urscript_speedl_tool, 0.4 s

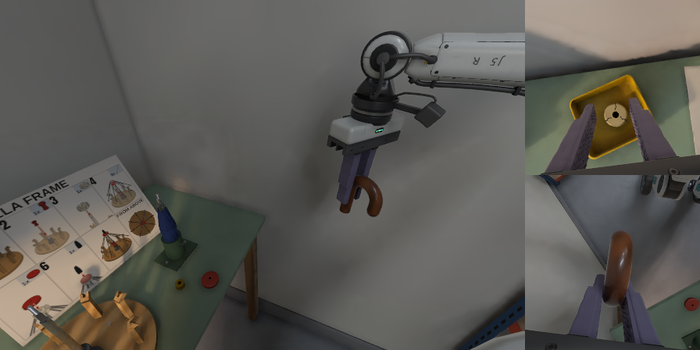R 181 295 368, 0 100 0, -89 0 -46, 22. L -684 536 144, -45 88 18, 37 0 93, 45. Base. Camera 600, 0 56 83, 100 0 0

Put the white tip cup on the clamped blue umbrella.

speedl(in_tool([0.000, 0.000, 0.000, 0.00, 0.00, 0.00]), a=5) # right
rq_move(255) # right
speedl(in_tool([0.008, -0.118, -0.028, 0.19, 0.05, -0.32]), a=5) # left
rq_move(144) # left
set_base([0.000, 0.000, 0.000])
